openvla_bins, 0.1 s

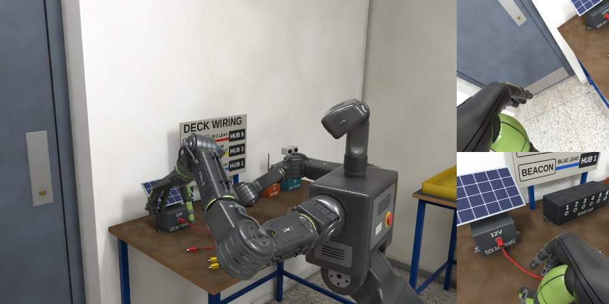R -71 255 1564, -64 74 20, 3 -23 97, 17, tips 15 24 125, 15 70 125, 6 43 74, -10 40 66, -22 39 60. L -142 166 1097, 0 98 22, 80 13 -58, 96, tips 15 12 123, 21 -106 124, 4 -106 125, -13 -107 122, -28 -104 102. Base. Camera 692, 0 -97 -23

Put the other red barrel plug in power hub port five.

124 134 114 127 118 126 46 128 128 128 128 128 128 128 128 128 128 128 128 128 128 128 128 128 128 128 128 128 255 128 128 128 128 128 128 128 128 128 128 128 128 128 128 128 128 128 128
